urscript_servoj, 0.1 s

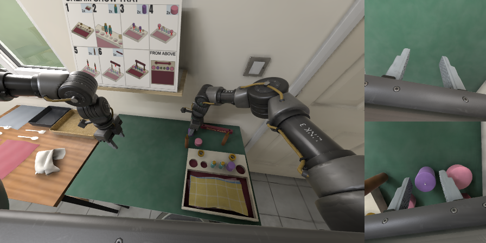R joints 88 2 -117 64 -53 13 73, 601 -29 830, 2 20 -98, 99 -10 -1, 51. L joints 108 48 -117 126 -72 2 69, 425 322 952, 0 0 -100, 99 -10 0, 55. Torso joints 750. Base. Head 3 49. Camera 129 4 1444, 66 3 -75, 5 -100 0
servoj([1.5281, 0.0392, -2.0494, 1.1226, -0.9192, 0.2303, 1.2747]) # right
rq_move(138) # right
servoj([1.8905, 0.8454, -2.0470, 2.1991, -1.2624, 0.0360, 1.2063]) # left
rq_move(127) # left
set_torso([0.750])
set_base([0.000, 0.000, 0.0000])
set_head([0.0500, 0.8488])

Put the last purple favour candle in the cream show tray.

servoj([1.5159, 0.0363, -2.0547, 1.1105, -0.9103, 0.2263, 1.2692]) # right
set_base([0.000, 0.000, 0.0001])
